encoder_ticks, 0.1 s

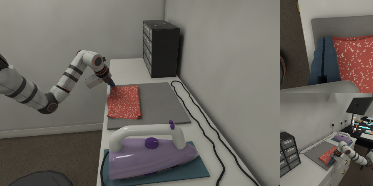R joints 27 -6 104 0 -97 121, 546 -183 43, 55 10 -83, 74 -53 42, 1. Torso joints 674. Camera -26 -838 459, 68 55 -48, 62 -78 -1
2355,1984,3232,2048,939,3429,1,674

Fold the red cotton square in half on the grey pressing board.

2351,1983,3234,2050,940,3425,13,674
